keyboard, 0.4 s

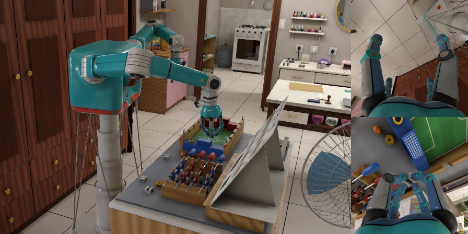R 171 543 1363, 11 99 1, 98 -11 -13, 14, tips 0 -14 123, 14 0 123, 0 13 123, -14 0 124. L 14 489 2076, -1 100 0, -19 0 -98, 126, tips 0 73 123, 73 0 123, 0 -73 123, -73 0 123. Base. Camera 675, 1 33 94, 100 -4 0

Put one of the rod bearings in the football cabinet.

R> d64 f3 w56 q2 l2 x14
